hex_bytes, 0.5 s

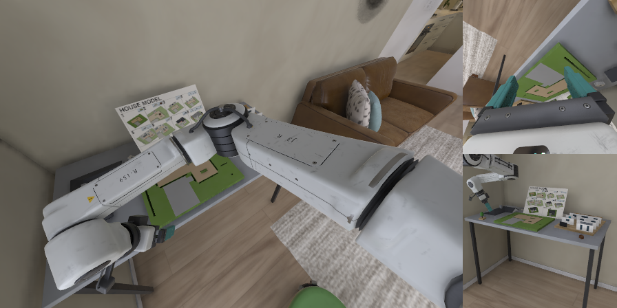R -233 501 148, 4 90 43, -100 0 9, 94. Base. Head -46 48. Camera 1429, 0 74 68, 100 0 0

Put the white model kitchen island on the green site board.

800800800800800800000B0D9377A5800800
